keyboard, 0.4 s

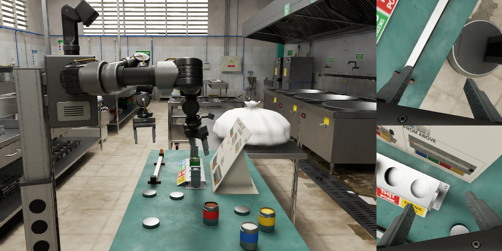R 52 368 1323, 21 96 16, 60 0 -80, 78. L -221 391 1574, 7 97 -25, -96 0 -28, 80. Base. Camera 543, 0 19 98, 100 0 0

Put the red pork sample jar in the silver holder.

R> d7 f12 s100 q3
